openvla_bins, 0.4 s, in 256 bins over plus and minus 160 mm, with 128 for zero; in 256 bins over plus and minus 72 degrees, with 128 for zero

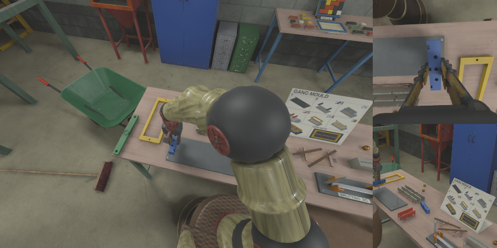R -68 98 831, 0 54 84, -97 -19 12, 30. Base. Camera 872, 0 -53 -85

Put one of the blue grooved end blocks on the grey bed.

128 130 132 128 128 128 36 128 128 128
